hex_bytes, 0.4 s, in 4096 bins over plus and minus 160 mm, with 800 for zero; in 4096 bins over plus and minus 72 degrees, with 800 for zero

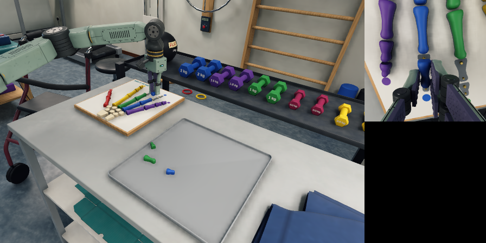R -91 450 911, 0 100 0, -66 0 75, 13. Base. Camera 511, 3 55 83, 100 -5 0

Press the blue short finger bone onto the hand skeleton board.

8077F98867FF800810FF2800800800
